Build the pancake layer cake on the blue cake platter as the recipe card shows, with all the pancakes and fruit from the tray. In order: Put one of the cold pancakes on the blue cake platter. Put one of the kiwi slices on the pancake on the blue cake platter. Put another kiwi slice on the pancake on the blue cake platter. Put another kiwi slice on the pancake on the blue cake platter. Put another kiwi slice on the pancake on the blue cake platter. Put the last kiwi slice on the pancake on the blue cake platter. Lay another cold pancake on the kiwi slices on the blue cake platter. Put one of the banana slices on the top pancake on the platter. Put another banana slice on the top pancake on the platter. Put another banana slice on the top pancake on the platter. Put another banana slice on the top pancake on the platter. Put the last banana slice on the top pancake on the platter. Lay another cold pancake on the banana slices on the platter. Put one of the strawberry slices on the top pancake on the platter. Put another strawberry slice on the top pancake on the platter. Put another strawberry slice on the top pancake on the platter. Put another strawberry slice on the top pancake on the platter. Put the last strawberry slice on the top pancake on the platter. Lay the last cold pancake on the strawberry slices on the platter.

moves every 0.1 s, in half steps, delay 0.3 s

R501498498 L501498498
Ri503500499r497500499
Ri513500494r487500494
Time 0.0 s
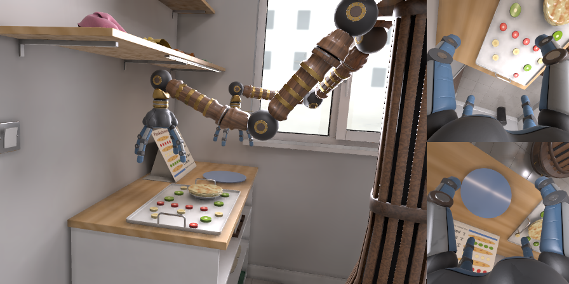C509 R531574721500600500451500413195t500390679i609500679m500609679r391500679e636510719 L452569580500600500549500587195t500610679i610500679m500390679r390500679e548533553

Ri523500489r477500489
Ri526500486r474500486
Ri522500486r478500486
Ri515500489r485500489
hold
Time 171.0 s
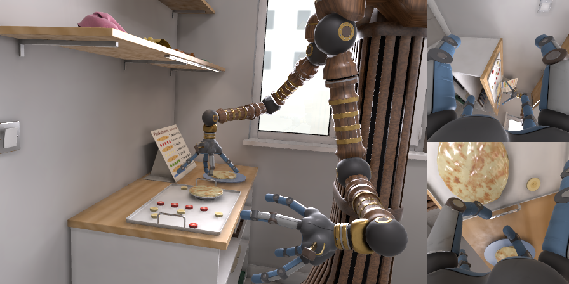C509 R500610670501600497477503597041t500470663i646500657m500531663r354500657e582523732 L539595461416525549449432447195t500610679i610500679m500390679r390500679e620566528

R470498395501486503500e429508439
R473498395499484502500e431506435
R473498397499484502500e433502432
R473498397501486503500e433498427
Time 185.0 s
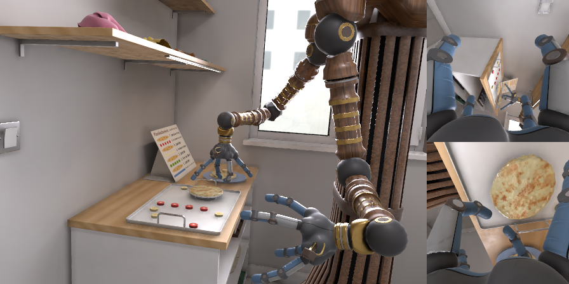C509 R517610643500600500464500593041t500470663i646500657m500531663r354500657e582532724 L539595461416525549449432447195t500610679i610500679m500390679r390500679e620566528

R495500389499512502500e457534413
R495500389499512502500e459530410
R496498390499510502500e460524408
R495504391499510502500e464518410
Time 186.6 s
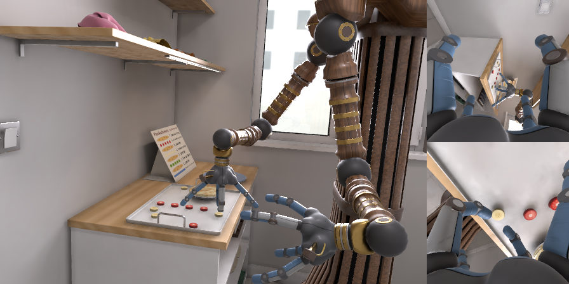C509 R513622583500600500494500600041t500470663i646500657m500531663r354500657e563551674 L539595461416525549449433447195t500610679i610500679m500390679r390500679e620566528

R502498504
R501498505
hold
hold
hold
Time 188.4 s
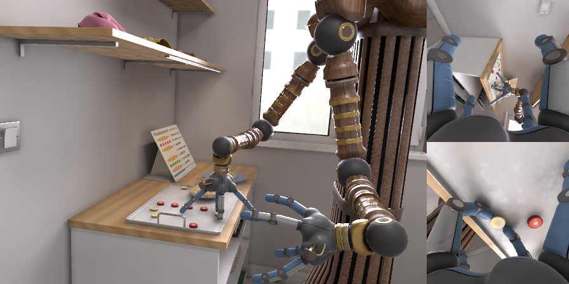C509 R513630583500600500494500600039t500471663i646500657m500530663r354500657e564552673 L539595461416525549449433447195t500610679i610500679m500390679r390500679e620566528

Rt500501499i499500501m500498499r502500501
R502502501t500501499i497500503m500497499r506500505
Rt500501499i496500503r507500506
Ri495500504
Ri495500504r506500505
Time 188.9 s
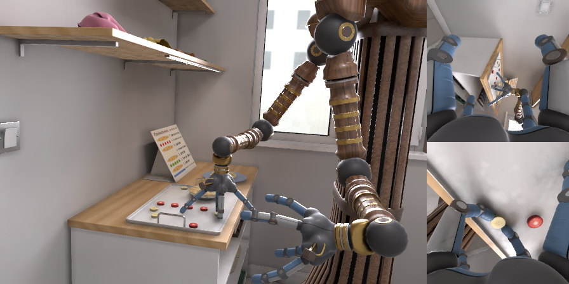C509 R513630583500600500494500600030t500476663i646500657m500525663r355500658e564552673 L539595461416525549449433447195t500610679i610500679m500390679r390500679e620566528

hold
R502496501i497500503
R502492501i496500503r502500501
R502488501i495500504
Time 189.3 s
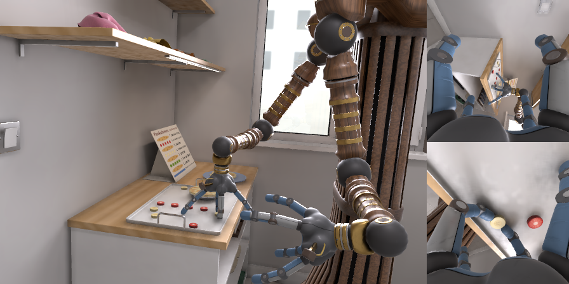C509 R513630583500600500494500600030t500475662i640500662m500525662r362500664e564552673 L539595461416525549449433447195t500610679i610500679m500390679r390500679e620566528

R503482502
R503472502
R502464501e488490505
R502456501e484488504
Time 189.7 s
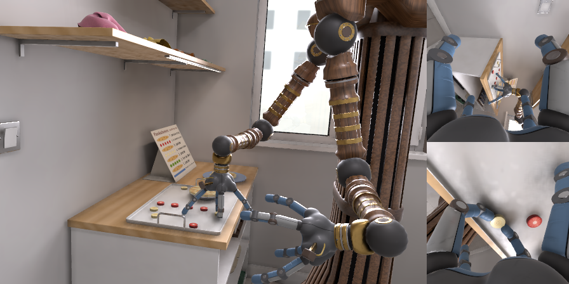C509 R513628583500600500494500600029t500476662i636500665m500524663r366500667e564552673 L539595461416525549449433447195t500610679i610500679m500390679r390500679e620566528

R502452501e486490504
R502458501
R502468501
R502480501
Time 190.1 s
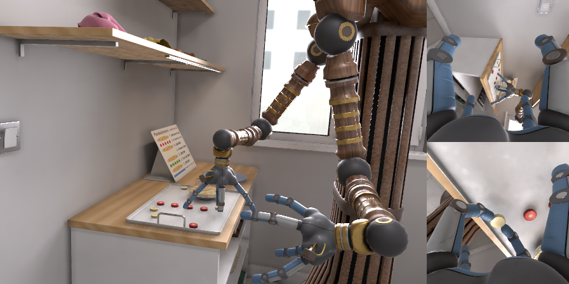C509 R513621583500600500494500600029t500476662i634500667m500524663r365500666e562550675 L539595461416525549449433447195t500610679i610500679m500390679r390500679e620566528

R502488501
R502494501
hold
hold
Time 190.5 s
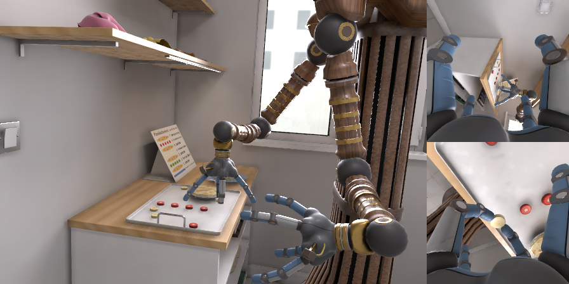C509 R513614583500600500494500600029t500476662i634500667m500524663r365500666e561549675 L539595461416525549449433447195t500610679i610500679m500390679r390500679e620566528

R503488515
R504478530
R501480554e512494544
R501488579e521492560
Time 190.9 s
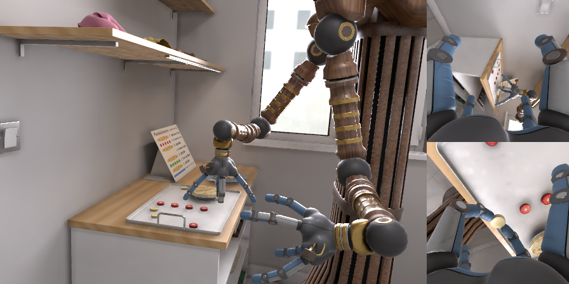C509 R513613583500600500494500600029t500476662i634500667m500524663r365500666e561549675 L539595461416525549449433447195t500610679i610500679m500390679r390500679e620566528

R500494597e533492572
R500498604501498498500e538490575
R501498607e540486576
R502498609501500498500e540482576
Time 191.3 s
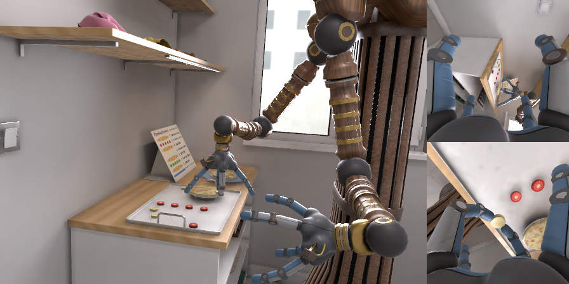C509 R513610596499600500494500600029t500476662i634500667m500524663r365500666e565548684 L539595461416525549449433447195t500610679i610500679m500390679r390500679e620566528

R502500609e541478574
R500500608e542474572
R500500608e542472568
R500498608e544470564
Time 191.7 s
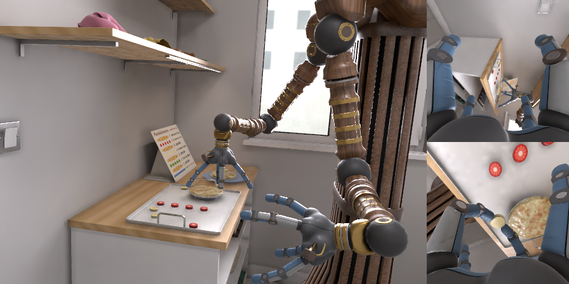C509 R513610617499600500493500600029t500476662i634500667m500524663r365500666e574546701 L539595461416525549449433447195t500610679i610500679m500390679r390500679e620566528

R501498607e544468560
R500498608e543468557
R501500607e544468553
R501498607e543468550
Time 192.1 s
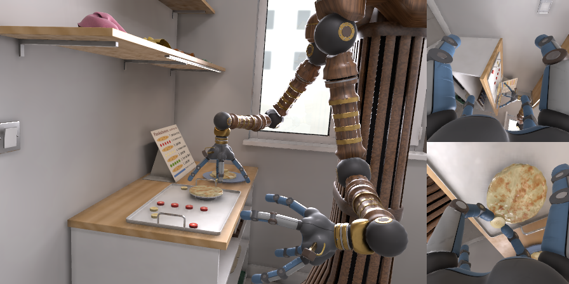C509 R513610640500600500493500600029t500476662i634500667m500524663r365500666e584540716 L539595461416525549449432447195t500610679i610500679m500390679r390500679e620566528

R501498607e541466544
R501498607e541468542
R501498607e538468538
R500500606e536468534
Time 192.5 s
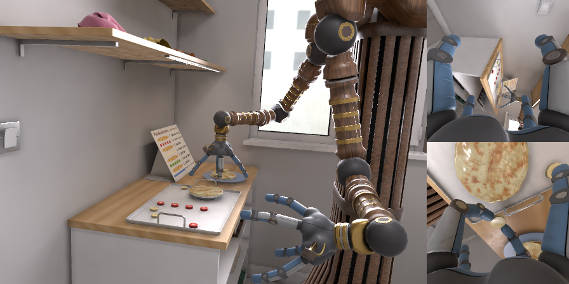C509 R513610667500600500493500600029t500476662i634500667m500524663r365500666e595533728 L539595461416525549449432447195t500610679i610500679m500390679r390500679e620566528

R500498606e533468531
R500498606e531470527
R501498607502498501500e529470526
R502498605e525472521
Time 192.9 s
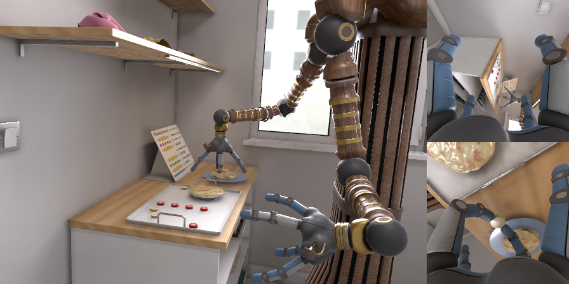C509 R513610690500600500493500600029t500476662i634500667m500524663r365500666e603525737 L539595461416525549449432447195t500610679i610500679m500390679r390500679e620566528

R501498607e521474519
R500500606e515476518
R500504604e510478515
R501512595e506484510
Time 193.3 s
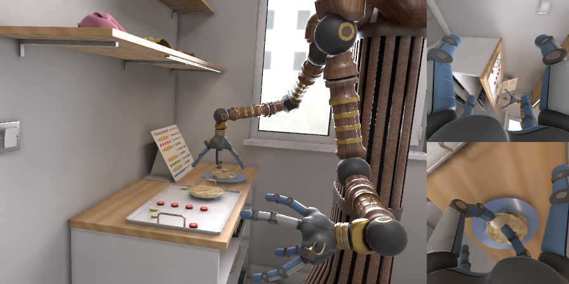C509 R513610714500600500492500600029t500476662i634500667m500524663r365500666e610519742 L539595461416525549449432447195t500610679i610500679m500390679r390500679e620566528

R500526572
R501538542500500500500
R502534517
R502522504
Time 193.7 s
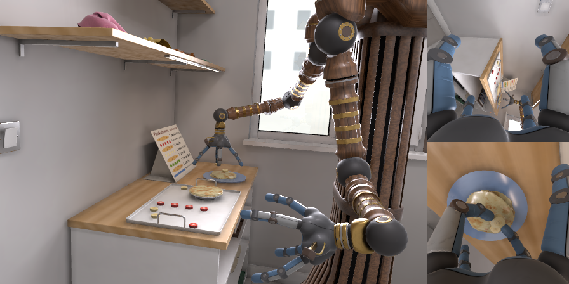C509 R513612736500600500492500600029t500476662i634500667m500524663r365500666e613514745 L539595461416525549449432447195t500610679i610500679m500390679r390500679e620566528

R501516498
R500514496
R502510497
R501506498
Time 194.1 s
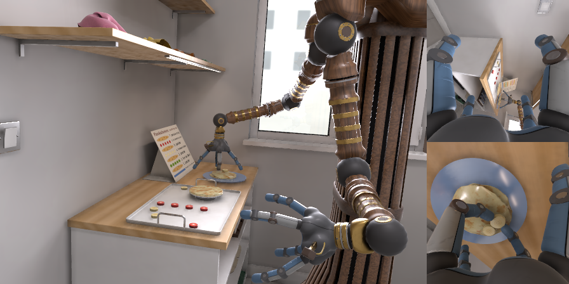C509 R513619740500600499492501600029t500476662i634500667m500524663r365500666e612517744 L539595461416525549449432447195t500610679i610500679m500390679r390500679e620566528

R501504498t500500499i503500498m500500499r497500498
Rt500497500i508500494m500503500r492500494
Rt500496500i511500491m500504500r489500492
Rt500496501m500504501
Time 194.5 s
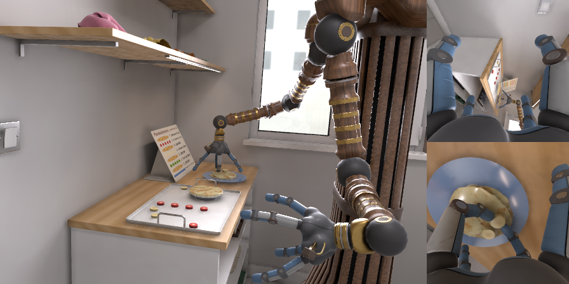C509 R513622740500600500492500600029t500476662i634500667m500524663r365500666e611518743 L539595461416525549449432447195t500610679i610500679m500390679r390500679e620566528

hold
Rm500501500
Ri501500499r499500499
hold
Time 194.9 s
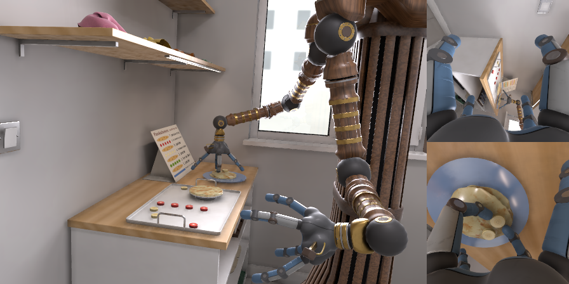C509 R513622739500600500492500600036t500472662i644500659m500528663r356500659e611518743 L539595461416525549449432447195t500610679i610500679m500390679r390500679e620566528

hold
hold
hold
R502498497
R500498496
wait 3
R504486498500496500500t500499500m500502500
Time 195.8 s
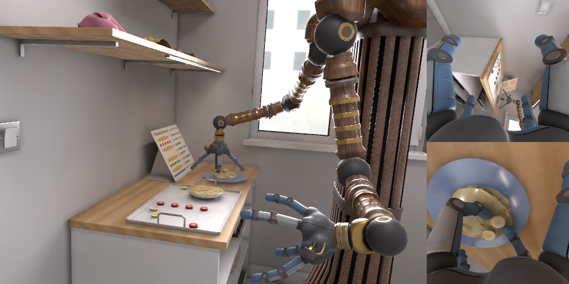C509 R513622739500600500492500600038t500471663i646500657m500529663r354500657e611518743 L539595461416525549449432447195t500610679i610500679m500390679r390500679e620566528

R502472497500494500500e500482512
R498456487500492500500e498474515
R492446470500488500500e492476514
R481452441500488500500e478486506
R469468413501488498500e461498496
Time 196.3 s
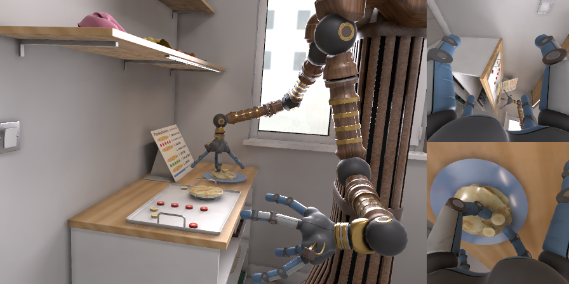C509 R513618739500600500489500599040t500470663i646500657m500530663r354500657e612517744 L539595461416525549449432447195t500610679i610500679m500390679r390500679e620566528

R464486399501488498500e447510488
R464496394500488500500e443514483
R466498395500488500500e443514479
R466498398500488500500e439514474
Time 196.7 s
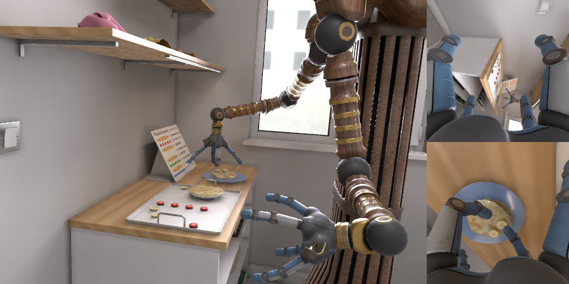C509 R507610724500600500479500598041t500470663i646500657m500531663r354500657e607513745 L540595461416525549449432447195t500610679i610500679m500390679r390500679e620566528

R466498395500488500500e435516472
R466498395500488500500e433516468
R465498397500488500500e432514466
R465498397500488500500e431512460
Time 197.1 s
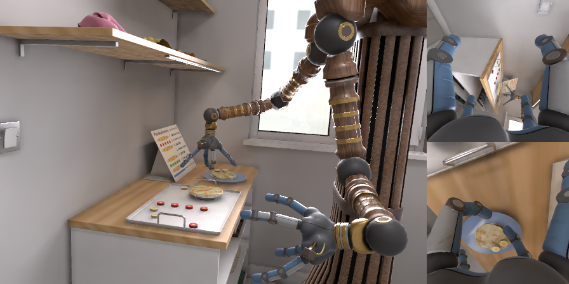C509 R499610702501600501471500596041t500470663i646500657m500531663r354500657e595516741 L539595461416525549449432447195t500610679i610500679m500390679r390500679e620566528

R466500395500488500500e430512458
R465498397499488502500e430510453
R466498398499488502500e432508450
R466498398500488500500e430506446
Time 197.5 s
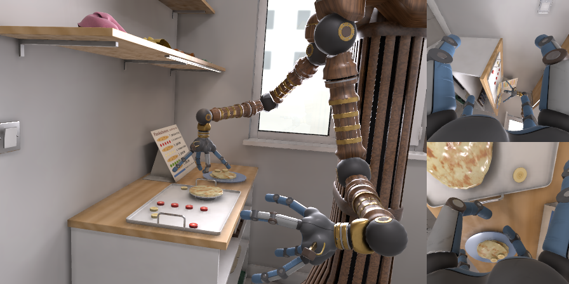C509 R491610679501600501462500593041t500470663i646500657m500531663r354500657e579519733 L539595461416525549449432447195t500610679i610500679m500390679r390500679e620566528

R466498398500488500500e430506441
R465498397499488502500e432504438
R465498397499488502500e434500435
R466500398499488502500e435498428
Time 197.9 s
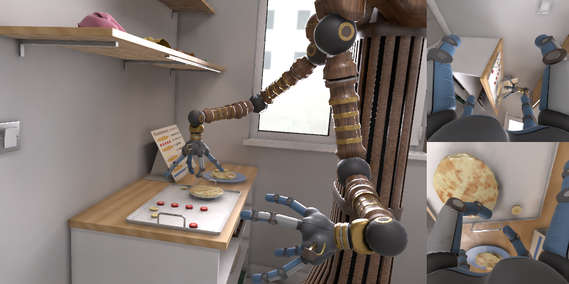C509 R483610657502600501454500589041t500470663i646500657m500531663r354500657e563521722 L539595461416525549449432447195t500610679i610500679m500390679r390500679e620566528

R466498398499488502500e437496425
R466498398499488502500e439494421
R466498398499488502500e441492418
R465498400499490502500e446490414
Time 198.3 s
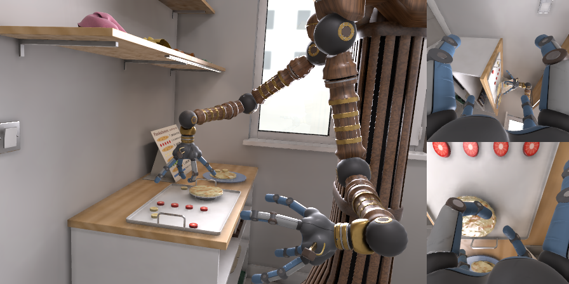C509 R475610634502600502446500584041t500470663i646500657m500531663r354500657e548521708 L539595461416525549449433447195t500610679i610500679m500390679r390500679e620566528

R467498401499488502500e449488408
R465496400499488502500e452484406
R465496400499488502500e456482399
R465498400499488502500e461480395
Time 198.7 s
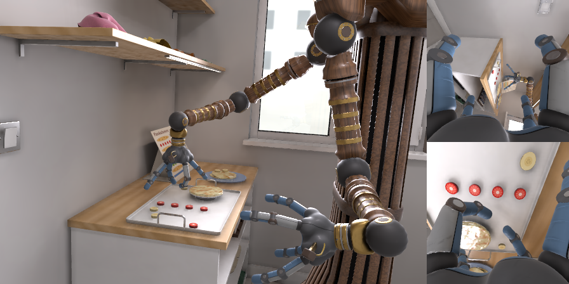C509 R467610612502600502439500580041t500470663i646500657m500531663r354500657e535519689 L539595461416525549449433447195t500610679i610500679m500390679r390500679e620566528

R467500401499488502500e467478389
R466504402499488502500e475480382
R471520414499488502500e487486382
R477540432499488502500e502494388
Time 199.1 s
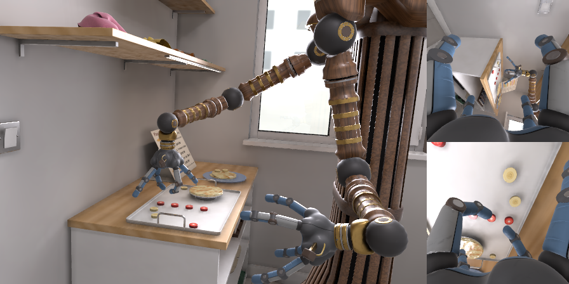C509 R459610589503600502432500574041t500470663i646500657m500531663r354500657e525515667 L539595461416525549449433447195t500610679i610500679m500390679r390500679e620566528

R487548463498488503500e508504417
R495546488500488504500e511508449
R499530502499490502500
R500512504499494502500
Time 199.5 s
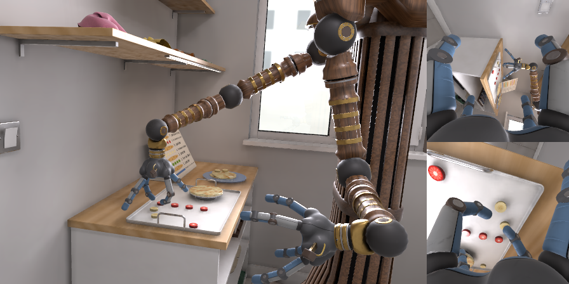C509 R453616571503600503426501567041t500470663i646500657m500531663r354500657e522512641 L539595461416525549449433447195t500610679i610500679m500390679r390500679e620566528

R500502504499496502500
R502500504
hold
hold
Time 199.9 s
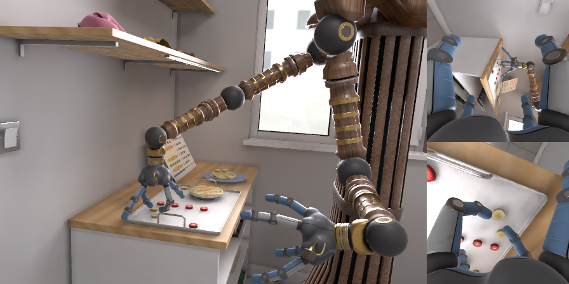C509 R452622571502600503422500562041t500470663i646500657m500531663r354500657e523513633 L539595461416525549449433447195t500610679i610500679m500390679r390500679e620566528

hold
hold
hold
R504498505
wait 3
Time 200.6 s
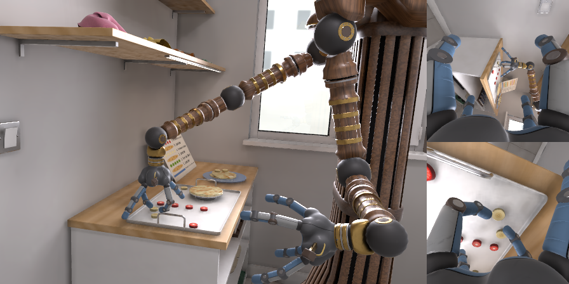C509 R452622571502600502421500562041t500470663i646500657m500531663r354500657e523513634 L539595461416525549449433447195t500610679i610500679m500390679r390500679e620566528

R502510501
R502524501
R503528499
R502522501
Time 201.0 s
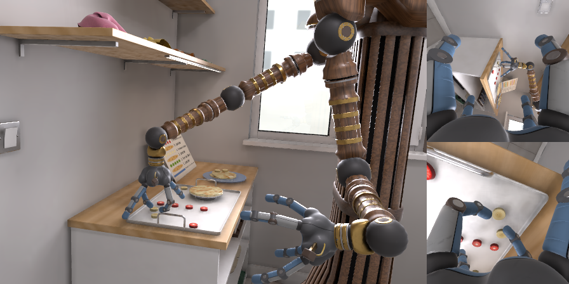C509 R452622571502600502421500562041t500470663i646500657m500531663r354500657e523513635 L539595461416525549449433447195t500610679i610500679m500390679r390500679e620566528

R501516503
R503510502
R503504502
R502502504
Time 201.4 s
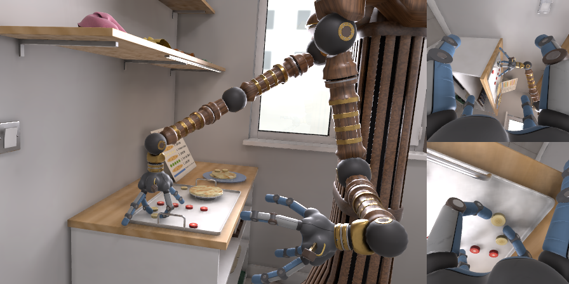C509 R452628571502600502421500562041t500470663i646500657m500531663r354500657e525514629 L539595461416525549449433447195t500610679i610500679m500390679r390500679e620566528

hold
hold
Rt500503500m500498500
Rt500505500m500496500
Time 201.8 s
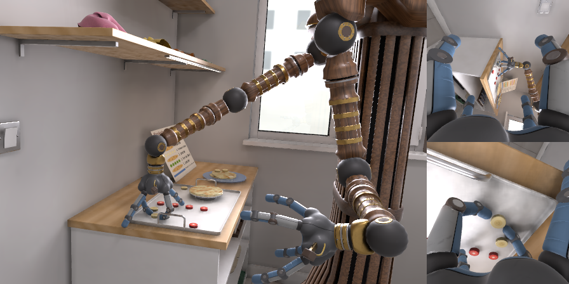C509 R452630571502600502421500562041t500470663i646500657m500530662r354500657e526515627 L539595461416525549449433447195t500610679i610500679m500390679r390500679e620566528

hold
Rt500504500m500496500
Rt500504500m500496500
Rm500496500
Rt500501499i498500502m500498499r503500502
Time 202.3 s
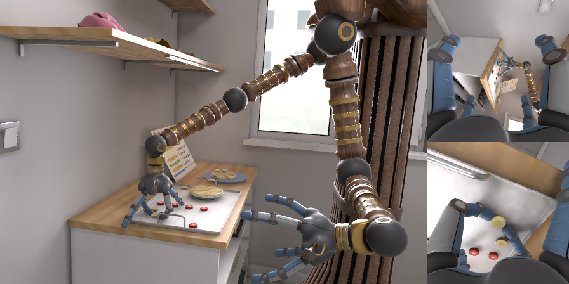C509 R452630571502600502421500562034t500474662i646500657m500528662r354500657e526515627 L539595461416525549449433447195t500610679i610500679m500390679r390500679e620566528

Rt500501499i495500504m500497499r506500505
Ri494500505r508500506
Ri494500505
Ri495500504r506500504
Ri495500504r504500503
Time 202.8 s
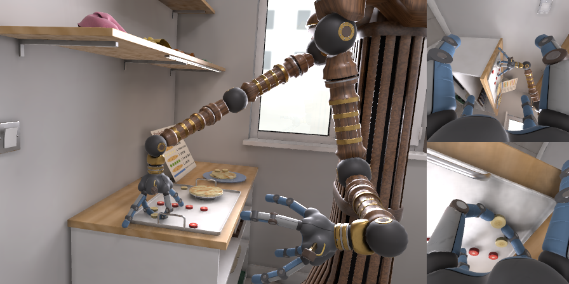C509 R452630571502600502421500562029t500476662i643500660m500525662r358500661e526515627 L539595461416525549449433447195t500610679i610500679m500390679r390500679e620566528

R504498500i495500504
R503496502
R503492502r501500501
R505484503
